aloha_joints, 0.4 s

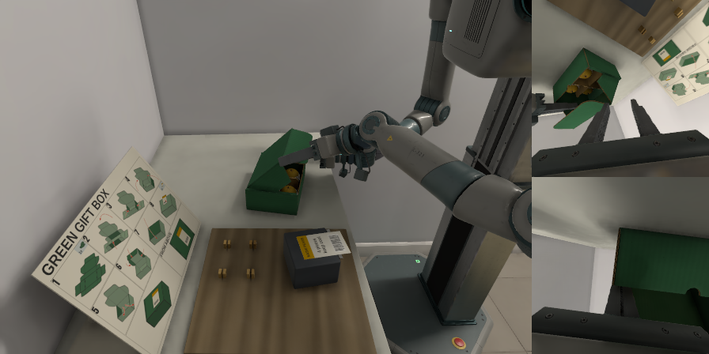R joints -10 3 -32 92 -95 -46 98, 556 -125 100, 97 -23 -7, 23 97 2, 2. L joints 26 48 -59 127 12 -48 25, 565 124 220, 69 -48 -55, 68 69 26, 49. Torso joints 927. Base. Camera 635 897 689, 0 -83 -56, -100 1 -1
[0.462, 0.845, -1.028, 2.216, 0.203, -0.832, 0.442, 0.38, -0.168, 0.050, -0.556, 1.609, -1.654, -0.794, 1.713, 0.02, 0.927, 0.000, 0.000, 0.000]

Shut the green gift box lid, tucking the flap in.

[0.897, 0.679, -1.225, 2.113, 0.843, -1.187, -0.040, 0.41, -0.166, 0.052, -0.559, 1.605, -1.662, -0.797, 1.725, 0.03, 0.927, 0.000, 0.000, 0.000]
